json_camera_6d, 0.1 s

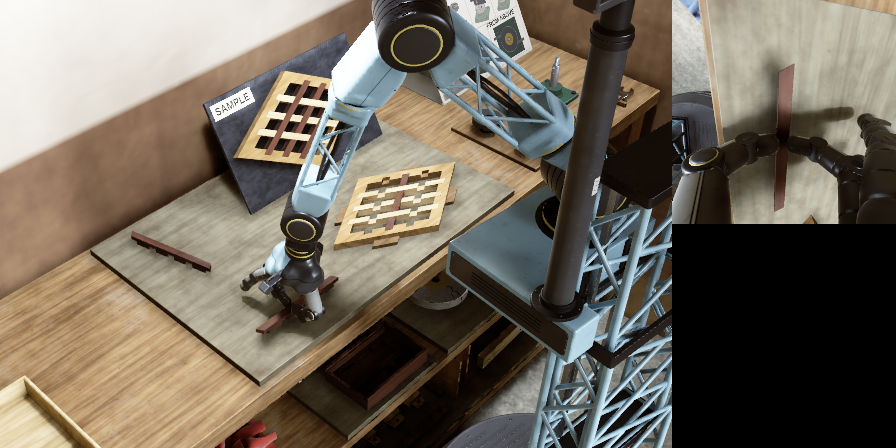R -93 171 1986, -13 68 72, -72 -57 40, 8, tips 0 -18 158, 30 103 173, 0 13 160, -30 107 170. Camera 1450, 0 -77 -64
{"arm": {"position": [-0.093, 0.171, 1.986], "rotation": [-0.686, 0.463, -0.562, -0.715, -0.570, 0.404], "gripper": 0.008, "thumb": [0.000, -0.018, 0.158], "index": [0.030, 0.103, 0.173], "middle": [0.000, 0.013, 0.160], "ring": [-0.030, 0.107, 0.170]}}

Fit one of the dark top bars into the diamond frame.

{"arm": {"position": [-0.082, 0.136, 1.983], "rotation": [-0.673, 0.471, -0.570, -0.727, -0.562, 0.395], "gripper": 0.000, "thumb": [0.000, -0.011, 0.154], "index": [0.030, 0.097, 0.176], "middle": [0.000, 0.002, 0.155], "ring": [-0.030, 0.099, 0.174]}}
